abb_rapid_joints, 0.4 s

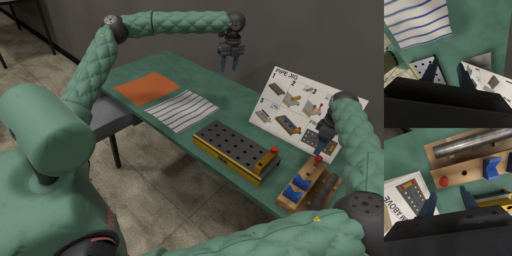R joints 113 26 -115 71 114 -84 115, 954 -149 995, 0 0 -100, -97 -25 0, 56. L joints 127 44 -117 82 115 -93 108, 861 348 1130, 0 0 -100, 96 -27 0, 46. Torso joints 514. Base. Camera 141 -471 1665, 42 64 -64, 85 -52 4
T_ROB_R: MoveAbsJ [113.4,25.5,-114.8,71.3,114.5,-83.7,115.5], vmax, fine, tool0;
T_ROB_R: g_MoveTo 55.9;
T_ROB_L: MoveAbsJ [126.8,43.7,-116.7,82.3,114.9,-93.2,107.8], vmax, fine, tool0;
T_ROB_L: g_MoveTo 45.7;
Set_torso [514.5];
Set_base [0.0,0.0,0.0];

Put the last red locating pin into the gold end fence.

T_ROB_R: MoveAbsJ [111.9,25.5,-114.7,69.8,113.7,-83.2,114.7], vmax, fine, tool0;
